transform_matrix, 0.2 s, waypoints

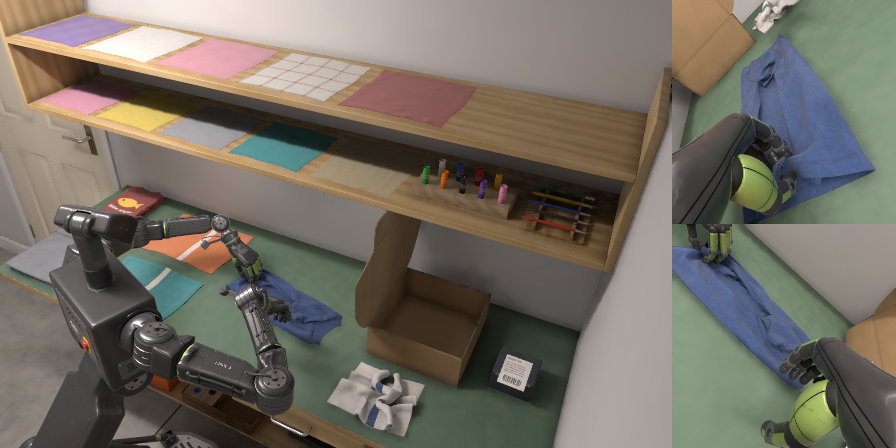R 406 -185 128, -1 -1 -100, 94 34 -2, 59, tips 15 10 124, 21 84 125, 4 84 125, -13 85 121, -27 87 109. L 545 155 15, 1 -7 -100, -20 98 -7, 15, tips 16 -37 120, 21 -66 124, 4 -68 124, -13 -68 121, -28 -70 109. Base. Camera -285 -1230 1384, 55 60 -58, 74 -67 0
right matrix: -0.335 0.942 -0.013 0.406 0.942 0.335 -0.013 -0.185 -0.008 -0.017 -1.000 0.128; gripper: 0.059; thumb: 0.015 0.010 0.124; index: 0.021 0.084 0.125; middle: 0.004 0.084 0.125; ring: -0.013 0.085 0.121; little: -0.027 0.087 0.109
left matrix: -0.980 -0.197 0.010 0.545 -0.197 0.978 -0.072 0.155 0.004 -0.072 -0.997 0.015; gripper: 0.015; thumb: 0.016 -0.037 0.120; index: 0.021 -0.066 0.124; middle: 0.004 -0.068 0.124; ring: -0.013 -0.068 0.121; little: -0.028 -0.070 0.109
base: 0.000 0.000 0.000

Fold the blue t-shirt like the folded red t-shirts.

right matrix: -0.335 0.942 -0.013 0.405 0.942 0.335 -0.013 -0.184 -0.008 -0.017 -1.000 0.128; ring: -0.013 0.084 0.121
left matrix: -0.980 -0.198 0.009 0.545 -0.198 0.978 -0.070 0.154 0.005 -0.070 -0.998 0.013; gripper: 0.000; thumb: 0.017 -0.041 0.120; index: 0.021 -0.061 0.123; middle: 0.004 -0.065 0.124; ring: -0.013 -0.065 0.121; little: -0.027 -0.067 0.109
